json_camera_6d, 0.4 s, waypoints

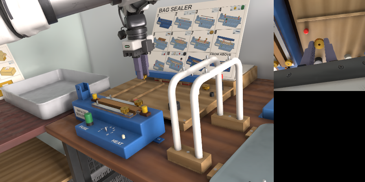R 21 -58 853, 15 93 33, 61 -35 71, 23. Base. Camera 328, -15 -93 -33
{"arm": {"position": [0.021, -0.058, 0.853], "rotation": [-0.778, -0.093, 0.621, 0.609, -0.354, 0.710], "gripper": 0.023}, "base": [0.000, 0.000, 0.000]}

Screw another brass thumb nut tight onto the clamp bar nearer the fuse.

{"arm": {"position": [-0.038, -0.038, 0.823], "rotation": [-0.986, 0.129, 0.103, 0.053, -0.343, 0.938], "gripper": 0.000}, "base": [0.000, 0.000, 0.000]}
